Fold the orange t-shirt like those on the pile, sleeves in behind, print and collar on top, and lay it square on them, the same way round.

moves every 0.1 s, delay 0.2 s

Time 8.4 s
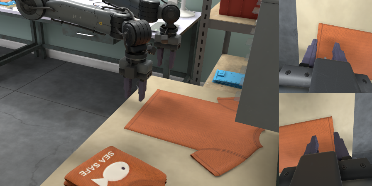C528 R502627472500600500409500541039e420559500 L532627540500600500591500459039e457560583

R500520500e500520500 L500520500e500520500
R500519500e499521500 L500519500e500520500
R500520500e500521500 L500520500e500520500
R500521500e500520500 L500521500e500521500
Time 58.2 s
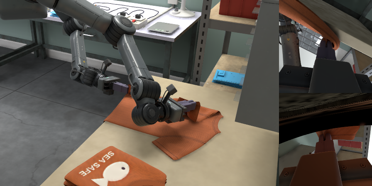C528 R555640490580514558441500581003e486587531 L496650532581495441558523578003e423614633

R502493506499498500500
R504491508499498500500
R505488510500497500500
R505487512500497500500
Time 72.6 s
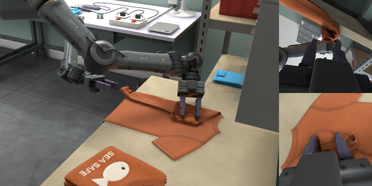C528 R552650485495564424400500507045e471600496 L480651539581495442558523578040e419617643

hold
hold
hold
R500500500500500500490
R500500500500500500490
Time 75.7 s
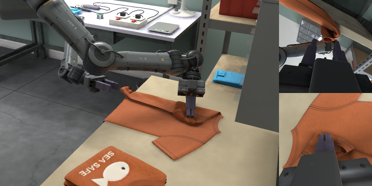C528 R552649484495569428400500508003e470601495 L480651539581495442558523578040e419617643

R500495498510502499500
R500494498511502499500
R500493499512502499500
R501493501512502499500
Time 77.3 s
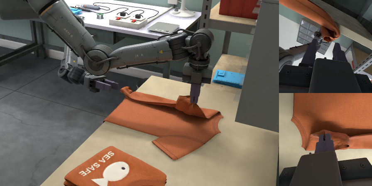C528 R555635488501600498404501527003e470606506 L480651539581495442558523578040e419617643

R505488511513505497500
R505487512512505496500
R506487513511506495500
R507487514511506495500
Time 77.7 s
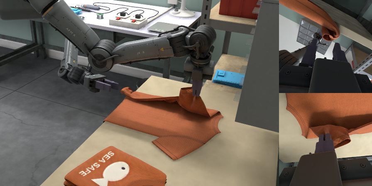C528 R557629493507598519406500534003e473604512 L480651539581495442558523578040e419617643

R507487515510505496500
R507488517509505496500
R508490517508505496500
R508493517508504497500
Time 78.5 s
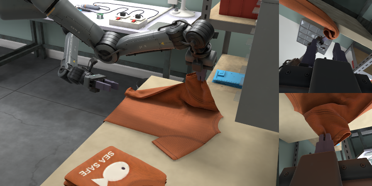C528 R564620508523587544412500547003e477601526 L480651539581495442558523578040e419617643

R504499510
hold
hold
hold
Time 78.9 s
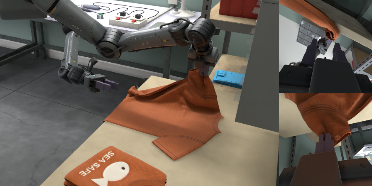C528 R566619514525585547411500547003e478600529 L480651539581495442558523578040e419617643

hold
hold
hold
R500501500501501500500
R500502500502502499500
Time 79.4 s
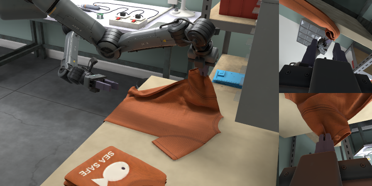C528 R566619514525585547412500547003e478600529 L480651539581495442558523578040e419617643

R500503500503502498500
R500504500503502498500
R500504500503502498500
R500505499504503498500
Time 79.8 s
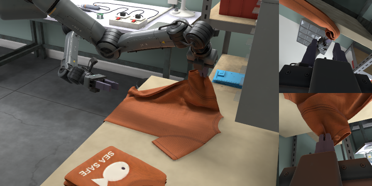C528 R566620514528583549413500549003e477600530 L480651539581495442558523578040e419617643

R499505498505504497500
R499506498505504497500
R499507498505504497500
R499507497505504497500
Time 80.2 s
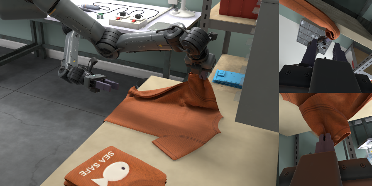C528 R566622513533578553415500553003e477601533 L480651539581495442558523578040e419617643

R498507496506504496500
R497507495506504495500
R496508494506504495500
R496508492506504495500
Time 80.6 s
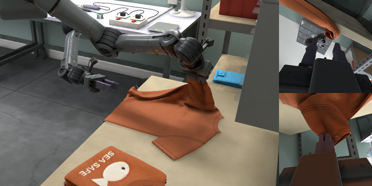C528 R565626511542570558419500558003e476601538 L480651539581495442558523578040e419617643

R496508490507504495500
R496509490507504495500
R496510489506504495500
R495512488506505495500
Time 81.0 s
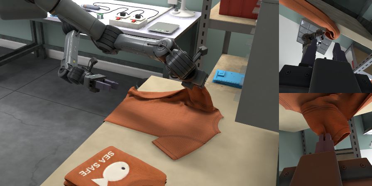C528 R563629508550561562422500563003e476599540 L480651539581495442558523578040e419617643

R494514487507504495500
R494516486507503495500
R494516485506504494500
R493516485505504494500
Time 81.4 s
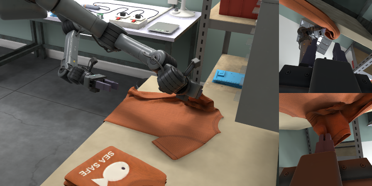C528 R561635502558550564426500567003e479596540 L480651539581495442558523578040e419617643

R493515485505503495500
R494514485505502496500
R494512485504502497500
R494511485503502497500
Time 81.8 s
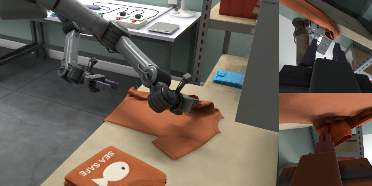C528 R558642496565539565429500571003e481594536 L480651539581495442558523578040e419617643

R494510486502502497500
R494508487502502498500
R495506488501501499500
R495504489501500499500
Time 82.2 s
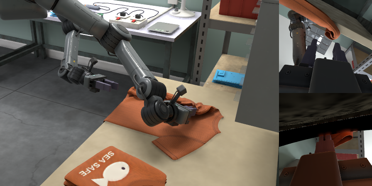C528 R555647489569533565431500573003e482594529 L480651539581495442558523578040e419617643

R496503491
R497503492
hold
hold
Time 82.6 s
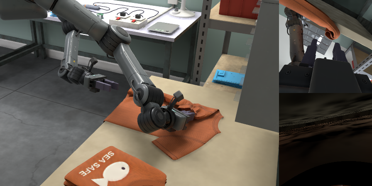C528 R553649485569531565431500573003e482595524 L480651539581495442558523578040e419617643

R500500500
hold
hold
L501499499499499502500
L503498498498499504497
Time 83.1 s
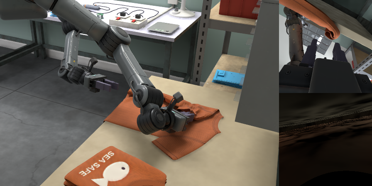C528 R553649484569531565431500573003e481595523 L480651539581495442558523578040e419617643

L504498497497499506500
L505498497496499507500
L506497496495498508500
L507497495495498509497
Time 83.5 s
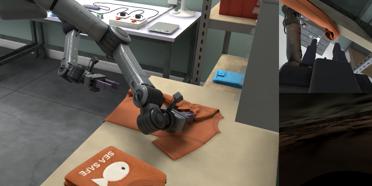C528 R553649484569531565431500573003e481595523 L481650538582498443555528578040e419617643

L507496494494498511500
L507496494494498511500
L507497494494497511500
L507496494493497511496
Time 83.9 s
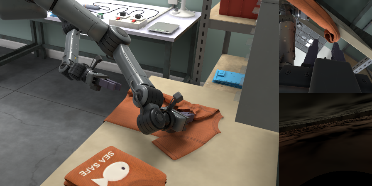C528 R553649484569531565431500573003e481595523 L484649536584506445547544577034e419617642

L507496494493498511500
L508497495494498511500
L507497495495498510500
L506496495495498509497
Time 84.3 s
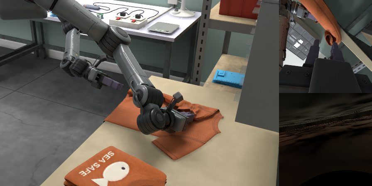C528 R553649484569531565431500573003e481595523 L487647533584515448535558573030e419617641

L505497495495498509500
L505497495495498508500
L504498496496499506500
L503499497498499505500
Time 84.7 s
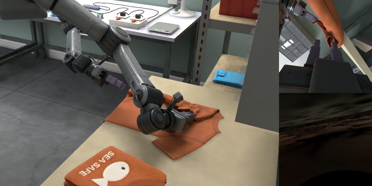C528 R553649484569531565431500573003e481595523 L490646531583522449525567570027e419617641

L502499499499499503500
hold
hold
L501501500
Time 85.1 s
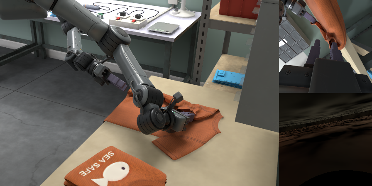C528 R553649484569531565431500573003e481595523 L491645530582526449519572567027e419617640

L502501499
L503501498
L504502497
L505502497
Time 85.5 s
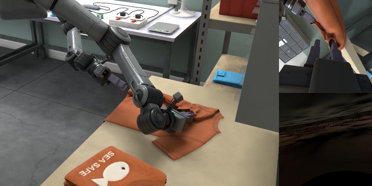C528 R553649484569531565431500573003e481595523 L492646529582526449519572567027e419617639

L506502497
L506502496
L505502496
L505503497
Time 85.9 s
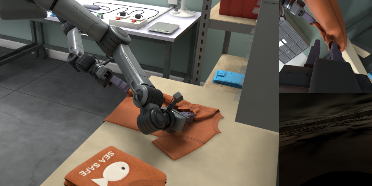C528 R553649484569531565431500573003e481595523 L494647528582526449519572567027e419617637

L504503497
L503502498
L502501498500500500492
L502501500
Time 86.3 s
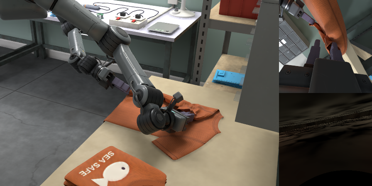C528 R553649484569531565431500573003e481595523 L496648527582526449519572567027e420617635

L501501501500500500485
L501502503
L501502503500500500483
L501502502
